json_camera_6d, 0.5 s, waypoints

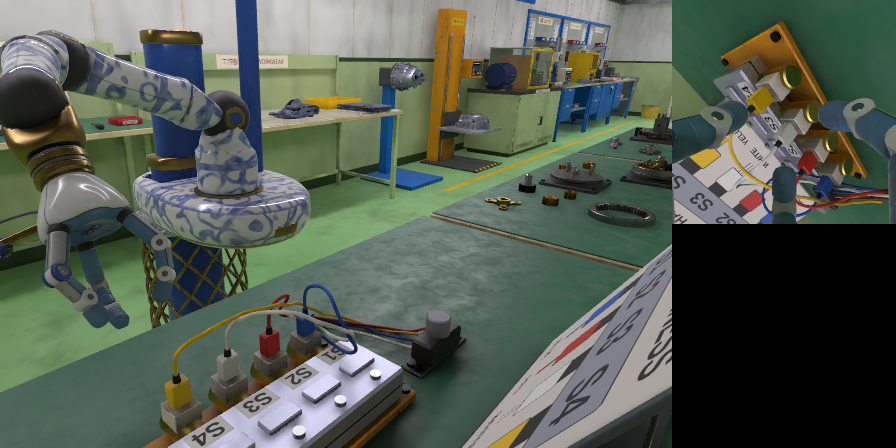R -218 85 481, 48 87 -14, 31 -2 95, 53, tips 0 -35 146, 30 17 147, -30 18 147. Base. Camera 376, 1 -94 -34
{"arm": {"position": [-0.218, 0.085, 0.481], "rotation": [-0.821, 0.497, 0.282, 0.313, -0.023, 0.950], "gripper": 0.053, "thumb": [0.000, -0.035, 0.146], "index": [0.030, 0.017, 0.147], "middle": [-0.030, 0.018, 0.147]}, "base": [0.000, 0.000, 0.000]}

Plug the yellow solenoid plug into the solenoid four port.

{"arm": {"position": [-0.246, 0.045, 0.493], "rotation": [-0.917, 0.266, 0.298, 0.265, -0.156, 0.952], "gripper": 0.055, "thumb": [0.000, -0.036, 0.146], "index": [0.030, 0.017, 0.147], "middle": [-0.031, 0.018, 0.146]}, "base": [0.000, 0.000, 0.000]}
